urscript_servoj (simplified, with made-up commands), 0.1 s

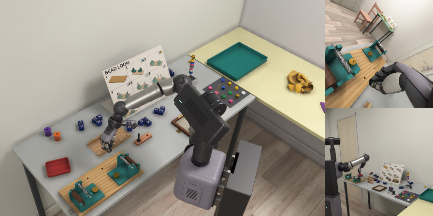R joints 125 49 42 102 -40 -39 -53, 487 -110 924, 0 0 -100, 29 96 0, 0, tips 13 34 104, 20 48 105, 5 45 105, -8 35 51. Torso joints 740. Base. Camera -48 847 2210, 22 -70 -68, -93 -35 7
servoj([2.1775, 0.8594, 0.7331, 1.7848, -0.6990, -0.6836, -0.9218])
rq_move(255)
set_thumb([0.013, 0.034, 0.104])
set_index([0.020, 0.048, 0.105])
set_middle([0.005, 0.045, 0.105])
set_ring([-0.008, 0.035, 0.051])
set_torso([0.740])
set_base([0.000, 0.000, 0.0000])

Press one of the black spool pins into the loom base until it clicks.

servoj([2.0074, 0.7211, 0.8049, 1.6944, -0.6981, -0.5852, -0.9296])
set_thumb([0.014, 0.039, 0.103])
set_index([0.019, 0.044, 0.103])
set_middle([0.005, 0.045, 0.104])
set_ring([-0.008, 0.034, 0.051])
